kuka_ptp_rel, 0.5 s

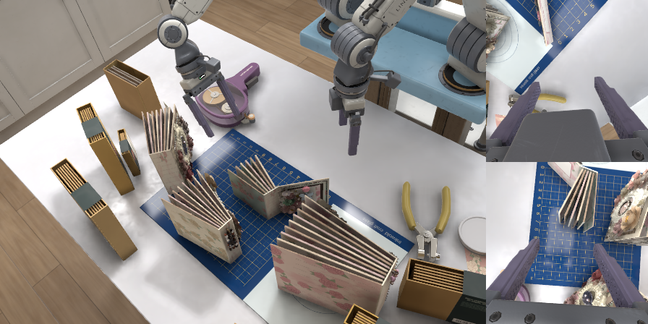R joints 15 35 90 28 65 61, 741 -198 205, 0 44 -90, 100 0 1, 80. L joints -19 12 120 0 49 -22, 605 73 216, 0 0 -100, -66 -75 0, 80. Torso joints 811. Camera 1179 443 981, -38 -51 -77, -69 71 -13

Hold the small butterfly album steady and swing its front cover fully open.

R: PTP_REL {A1 0.11, A2 -0.06, A3 0.18, A4 0.01, A5 -0.06, A6 -0.15}
R: GRIP(80.0)
